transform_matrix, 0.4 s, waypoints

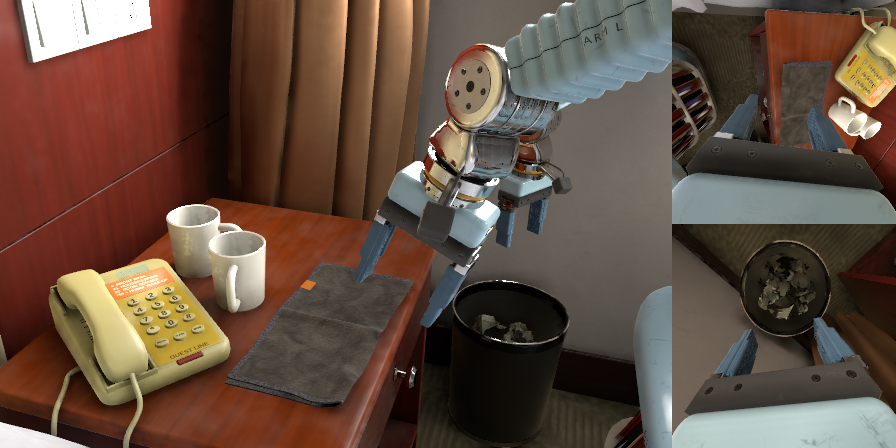R 381 -472 440, 0 -1 -100, 58 82 -1, 80. L 480 142 655, 35 0 -94, 92 -19 34, 70. Camera 364 702 1007, 28 -85 -44, -95 -32 1
right matrix: -0.817 0.577 -0.003 0.381 0.577 0.817 -0.005 -0.472 0.000 -0.006 -1.000 0.440; gripper: 0.080
left matrix: 0.184 0.920 0.347 0.480 0.981 -0.195 -0.004 0.142 0.064 0.341 -0.938 0.655; gripper: 0.070

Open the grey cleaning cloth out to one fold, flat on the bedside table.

done
